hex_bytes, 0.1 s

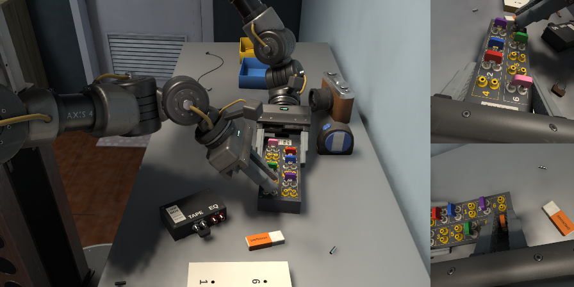R 83 464 563, 68 73 -10, -15 0 -99, 16. L 120 499 673, -14 42 -89, -99 0 15, 75. Camera 522, -1 56 83, 100 3 0

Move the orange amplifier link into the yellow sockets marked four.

8127FE810800800800DAE800800800800800800692
